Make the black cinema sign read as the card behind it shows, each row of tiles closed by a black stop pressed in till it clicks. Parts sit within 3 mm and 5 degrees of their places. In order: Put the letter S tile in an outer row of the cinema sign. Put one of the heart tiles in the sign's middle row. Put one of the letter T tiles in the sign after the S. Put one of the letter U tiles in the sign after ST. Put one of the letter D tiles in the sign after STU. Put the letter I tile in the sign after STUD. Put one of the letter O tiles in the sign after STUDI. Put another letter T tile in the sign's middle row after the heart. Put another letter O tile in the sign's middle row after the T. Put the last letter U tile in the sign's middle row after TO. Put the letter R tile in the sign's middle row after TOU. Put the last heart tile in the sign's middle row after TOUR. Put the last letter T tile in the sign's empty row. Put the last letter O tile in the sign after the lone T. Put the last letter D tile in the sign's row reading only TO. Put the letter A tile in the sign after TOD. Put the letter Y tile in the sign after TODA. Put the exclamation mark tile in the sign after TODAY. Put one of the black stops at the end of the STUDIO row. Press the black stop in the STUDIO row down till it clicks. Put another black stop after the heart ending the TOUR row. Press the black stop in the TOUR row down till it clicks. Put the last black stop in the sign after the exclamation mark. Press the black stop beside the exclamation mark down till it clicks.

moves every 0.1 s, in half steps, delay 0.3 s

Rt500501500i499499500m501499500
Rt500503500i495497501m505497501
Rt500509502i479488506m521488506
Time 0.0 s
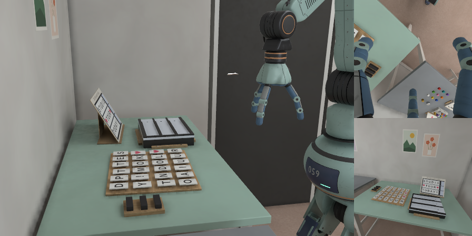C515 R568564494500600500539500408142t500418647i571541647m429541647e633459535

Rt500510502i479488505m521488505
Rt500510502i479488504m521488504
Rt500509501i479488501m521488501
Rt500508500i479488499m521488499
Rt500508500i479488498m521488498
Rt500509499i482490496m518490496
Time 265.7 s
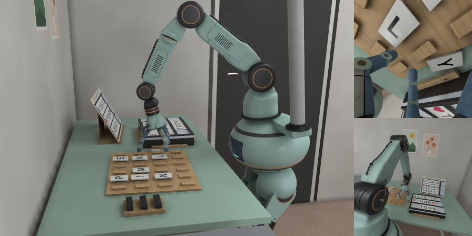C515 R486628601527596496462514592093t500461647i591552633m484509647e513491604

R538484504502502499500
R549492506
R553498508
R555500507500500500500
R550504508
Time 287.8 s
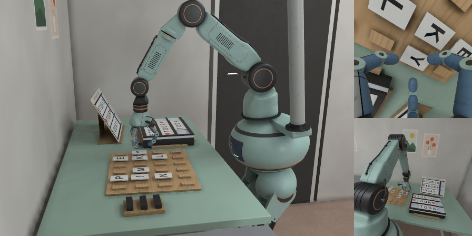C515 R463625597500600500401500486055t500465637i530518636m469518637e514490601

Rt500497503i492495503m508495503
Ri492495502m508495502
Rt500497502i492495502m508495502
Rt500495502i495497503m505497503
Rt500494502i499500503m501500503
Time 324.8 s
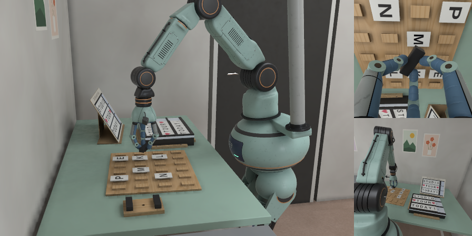C515 R470610560500600499407500538023t500481648i515512647m484511647e525483584

R495500610502526499500
R492500610502524499500
R492500610502524499500
R492500610500524500500
R494500609500524500500
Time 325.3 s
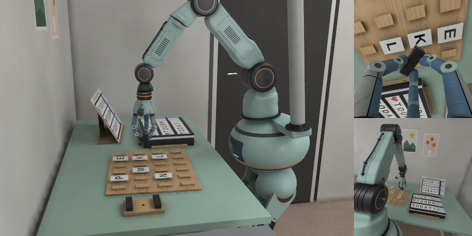C515 R468610592500600499420501560023t500481648i515512647m484511647e524480600

R492500610503526501500
R492500610503526501500
R493500607502524499500
R494500609502524499500
R494500609500524500500
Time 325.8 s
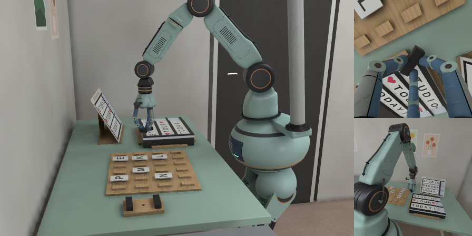C515 R466610619500600499435501576023t500481648i515512647m484511647e523481611

R491500608500524500500
R491500608502524499500
R494500609503524501500
R495500610503526501500
R495500606500526500500
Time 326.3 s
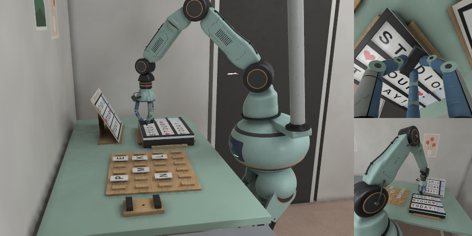C515 R464610652501600498456502590023t500481648i515512647m484511647e521485628

R494500583500528500500
R494502561502528499500
R496510564503518501500
R495522577
R498532559500502500500
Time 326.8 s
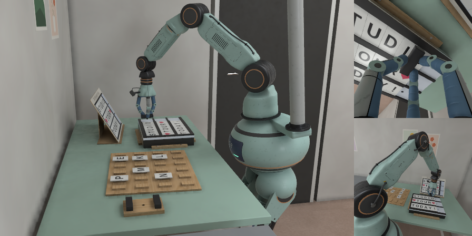C515 R462610676501600498480502598023t500481648i515512647m484511647e519492640

R497536528
R499522506
R500506500
hold
hold
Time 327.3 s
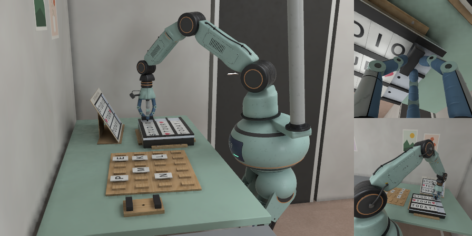C515 R462617688501600498483502599023t500481648i515512647m484511647e517500648

R501500502510500501500
R505500504518500502500
hold
R500498500
hold
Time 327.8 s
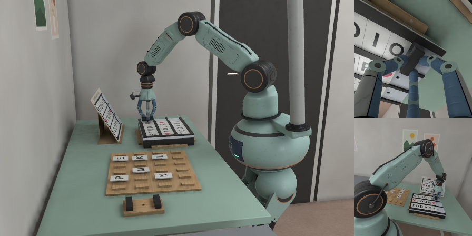C515 R462617689500600503483497599023t500481648i515512647m484511647e517499647

hold
R501500502494500499500
R501500502486498497500
R499500503483498496500
R498498501484498498500
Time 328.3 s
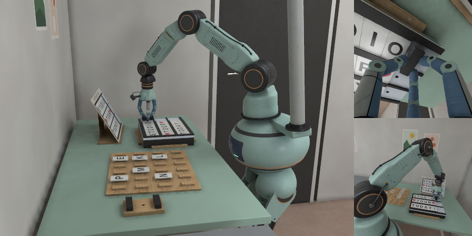C515 R462617689499600506483494598023t500481648i515512647m484511647e517498645

R498498501490498499500
hold
hold
hold
R501502497498500501500
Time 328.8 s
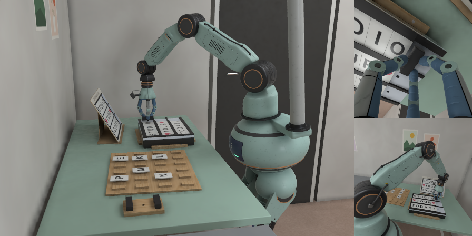C515 R462617689501600494481506598023t500481648i515512647m484511647e517501650

R501504497497500502500
R499504498498500504500
R499504498
R500506500
R500508500
R500510500
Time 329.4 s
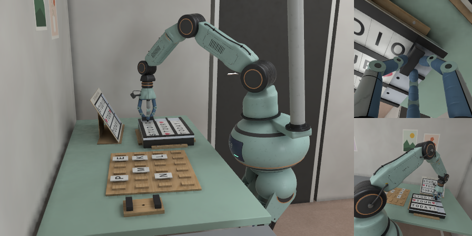C515 R462617689499600493481507598023t500481648i515512647m484511647e517501650

R500512500
R500510500
hold
R500500500
hold
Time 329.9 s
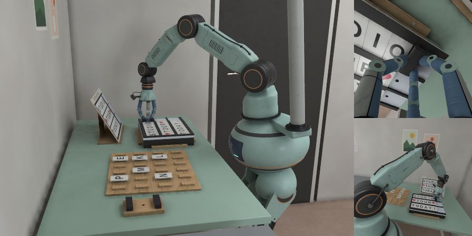C515 R462619689499600493481507598023t500481648i515512647m484511647e516502650

hold
hold
hold
hold
Rt500496499i503502500m497502500
hold
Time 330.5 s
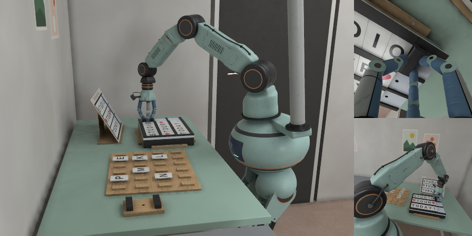C515 R462619689499600493481507598023t500481648i515512647m484511647e516502650

Rt500496499
R502500499t500496498i503501499m497501499
Rt500495499i504501499m496501499
Rt500496500i505500500
Rt500498501i506501501m495502501
Rt500500501i505501501m495502501
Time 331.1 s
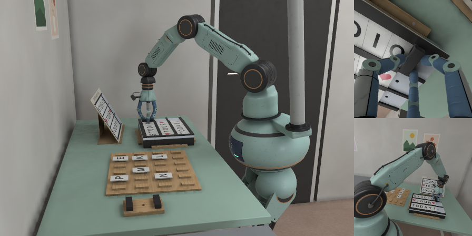C515 R462620689499600493481507598032t500475646i518514646m481513647e516502650

Rt500501500m496501500
hold
Ri501500500
hold
R501498502
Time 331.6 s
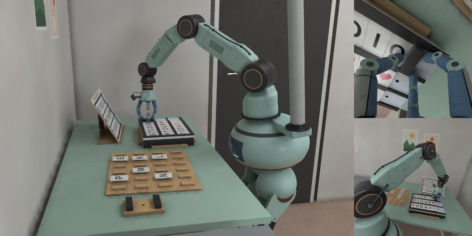C515 R462620689499600493481507598042t500473647i525515647m474515647e516502650

R499484503
R498472501502500499500
R502478484509502499500
R504492466513502499500
R503506472511500498500
R501514490504500500500
R500514500
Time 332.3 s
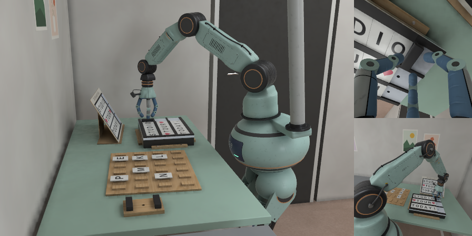C515 R462616688500600495482504598042t500473647i526515647m474515647e517499648

R501510502
R500516500i501502500
R500520500i501503500m501502501
Ri502504501m501501501
R502518499
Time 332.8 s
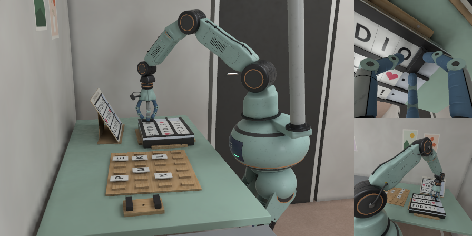C515 R462617684500600500482500598041t500473647i526514646m474514646e517497645

Ri500504501
Ri498504501
Ri499500501m502500501
Rm501500501
hold
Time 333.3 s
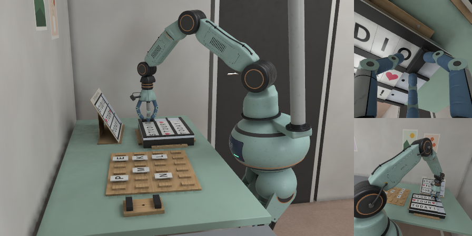C515 R462617684500600501482499598042t500473647i526514646m474515645e517498645

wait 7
R502500499
R501480494
R500462474
R501454450
R500468438500492500500
R500488460500490500500
hold
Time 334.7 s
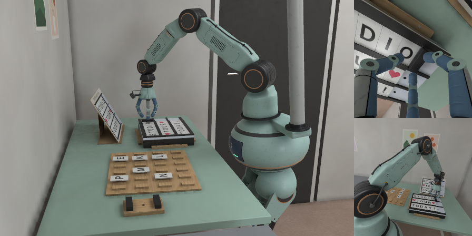C515 R462613682500600500482500598041t500473647i526515646m475515646e518495643

hold
hold
hold
R502500511500504500500
R505502518500508500500
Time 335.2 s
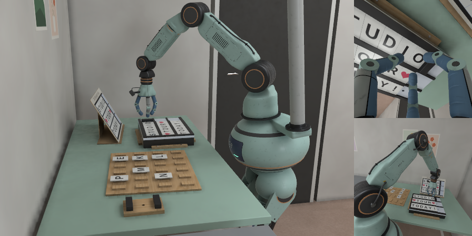C515 R463609674500600500478500597041t500473647i526514646m475515646e520490638

R503502491500498500500
R500500452500484500500
R500498423500476500500
R503498412500474500500
R501500402500474500500
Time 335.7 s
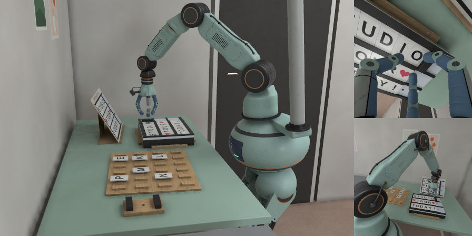C515 R463609673500600500477500597041t500473647i526514646m475515646e520489636

R500500397499474498500
R501500392499474498500
R501500392500476500500
R500500393498476501500
R501502395497476499500
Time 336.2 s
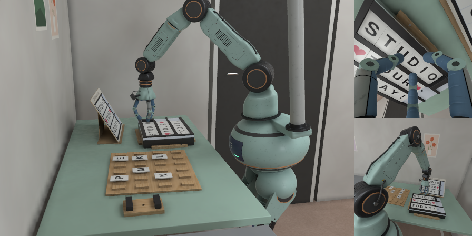C515 R463609651500600501456499590041t500473647i526514646m475515646e521484626

R501500392499476498500
R501500392499476498500
R501500392498476501500
R500500393498476501500
R501500395499476498500
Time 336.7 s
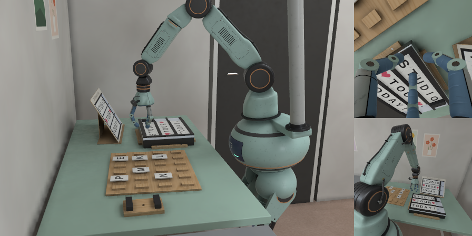C515 R463609618500600501435499576041t500473647i526514646m475515646e522481610

R500500393499476498500
R501500392497474499500
R501500392498474501500
R500500393498476501500
R500500393499476498500
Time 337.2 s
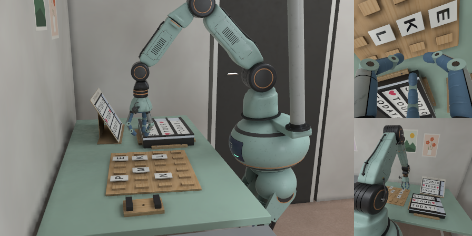C515 R464609592500600501421500562041t500473647i526514646m475515646e523482599

R501500395499476498500
R500500393498476501500
R500500393498476501500
R501500392497476499500
R501500395497476499500
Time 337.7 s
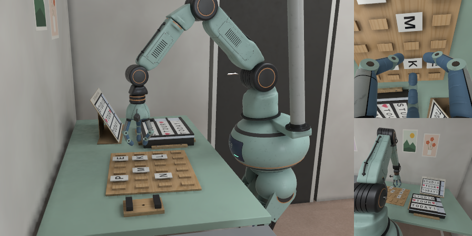C515 R464609560500600501408500539041t500473647i526514646m475515646e522486583

R501500395500476500500
R500500393500476500500
R500500393498476501500
R500500393498476501500
R501500395497474499500
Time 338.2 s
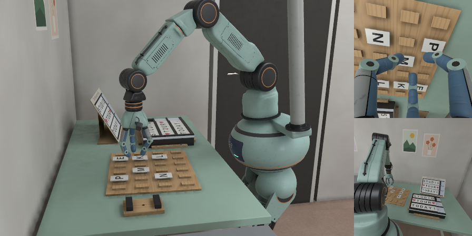C515 R464609531500600501402500518041t500473647i526514646m475515646e521494569

R501500406499472498500
R502500418500474500500
R500504426498478501500
R500514431498482501500
R501538435498488501500
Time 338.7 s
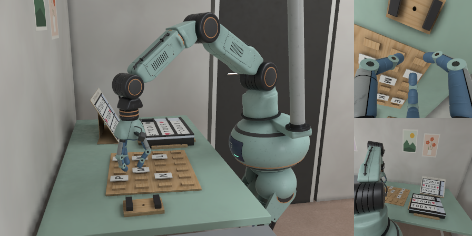C515 R464609503501600501400501493041t500473647i526514646m475515646e521508555

R499558443
R498558468
R498546489
R500524500
R500508500
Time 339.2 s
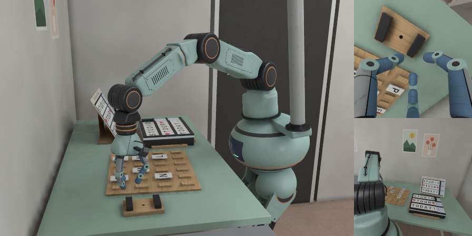C515 R464616487500600501402500482041t500473647i525514646m475515646e520522547

hold
hold
R497512502
R494524502500502500500
R496526500
